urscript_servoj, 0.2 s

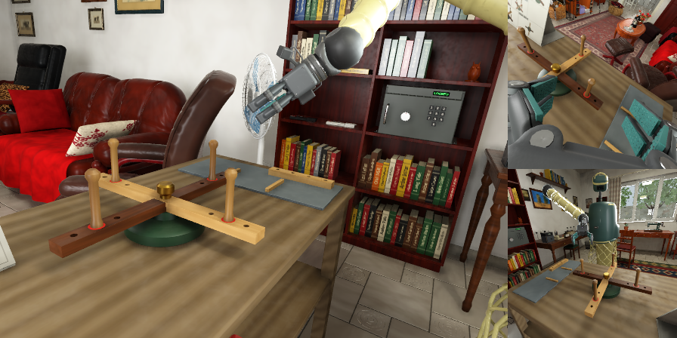R joints 121 16 55 117 46 47 102, 739 142 1029, 68 33 -65, 44 -90 0, 112. Torso joints 639. Base. Camera 349 793 1124, 49 -82 -30, -85 -53 7
servoj([2.1158, 0.2814, 0.9641, 2.0419, 0.8009, 0.8217, 1.7765])
rq_move(0)
set_torso([0.639])
set_base([0.000, 0.000, 0.0000])

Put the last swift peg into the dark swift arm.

halt
